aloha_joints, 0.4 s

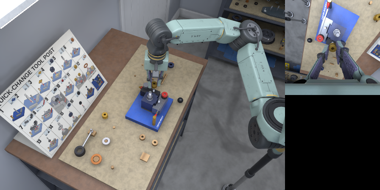R joints 59 108 -71 105 -68 103 -63, 673 -24 153, 0 -1 -100, 91 42 0, 21. Torso joints 584. Base. Camera 421 551 906, 28 -53 -80, -87 -48 1
[1.029, 1.881, -1.233, 1.824, -1.183, 1.804, -1.107, 0.18, 0.584, 0.000, 0.000, 0.000]

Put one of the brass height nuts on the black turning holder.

[1.032, 1.867, -1.248, 1.842, -1.197, 1.790, -1.102, 0.11, 0.584, 0.000, 0.000, 0.000]
